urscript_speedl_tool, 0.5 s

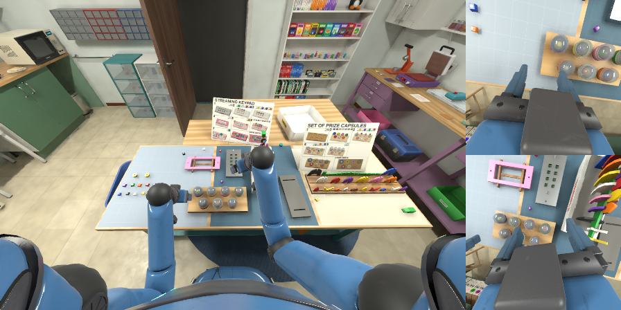R 44 557 418, -20 86 48, 93 1 37, 89. L -233 663 324, 0 91 40, 100 0 0, 63. Base. Head 0 49. Camera 1630, 0 75 66, 100 0 0

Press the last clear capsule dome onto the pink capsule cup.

speedl(in_tool([0.032, 0.187, -0.128, -0.24, 0.37, 0.30]), a=5) # right
rq_move(2) # right
speedl(in_tool([0.000, 0.000, 0.000, 0.00, 0.00, 0.00]), a=5) # left
rq_move(84) # left
set_base([0.000, 0.000, 0.000])
set_head([0.00, 0.00])
